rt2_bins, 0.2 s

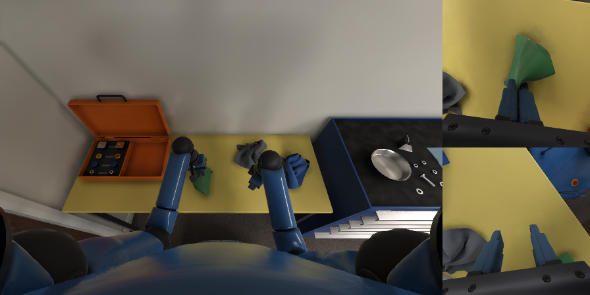R 410 -148 112, 5 8 -100, -84 54 0, 44. L 461 93 111, 0 -21 -98, 0 98 -21, 7. Base. Head 0 57. Camera 100 0 887, 54 0 -84, 0 -100 0

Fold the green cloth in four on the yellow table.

0 128 128 128 128 128 128 136 128 139 118 114 128 128 236 128 128 128 128 128
